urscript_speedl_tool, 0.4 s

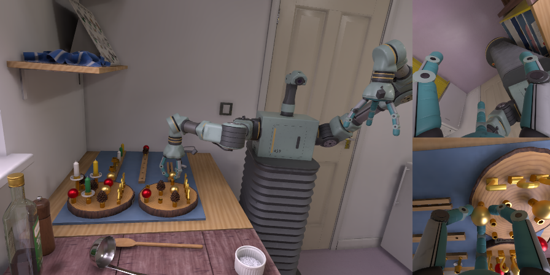R -112 478 1051, -1 100 0, -40 -1 -92, 32, tips 0 -25 146, 20 12 146, -21 12 146. L 586 150 859, 0 100 0, -100 0 1, 142, tips 0 82 147, 71 -41 147, -71 -41 147. Base. Camera 568, 2 27 96, 100 -8 0

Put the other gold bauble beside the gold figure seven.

speedl(in_tool([0.000, -0.001, 0.017, 0.00, 0.00, 0.00]), a=5) # right
rq_move(195) # right
set_thumb([0.000, -0.037, 0.014]) # right
set_index([0.046, 0.029, 0.023]) # right
set_middle([-0.041, 0.025, 0.018]) # right
speedl(in_tool([0.000, 0.000, 0.000, 0.00, 0.00, 0.00]), a=5) # left
rq_move(0) # left
set_thumb([0.000, 0.000, 0.000]) # left
set_index([0.000, 0.000, 0.000]) # left
set_middle([0.000, 0.000, 0.000]) # left
set_base([0.000, 0.000, 0.000])
